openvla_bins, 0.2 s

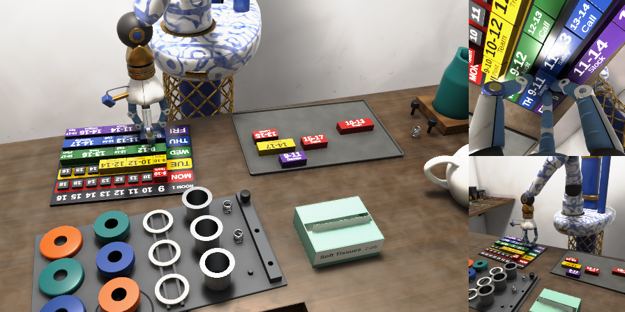R -202 -61 1076, 2 81 59, -15 -58 80, 26, tips 0 -34 147, 12 8 146, -12 8 147. Base. Camera 706, 1 -75 -66

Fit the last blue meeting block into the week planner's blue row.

128 129 128 128 128 128 19 128 125 128 130 129 129 127 129 128 128 128 128
